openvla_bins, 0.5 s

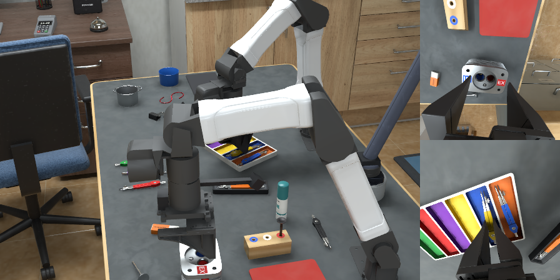R 94 22 1544, 1 87 50, 50 43 -75, 13. L 2 188 1059, 3 88 48, 6 48 -88, 75. Camera 815, -1 -87 -50

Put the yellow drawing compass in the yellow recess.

118 106 129 128 117 123 9 128 128 128 128 128 128 255
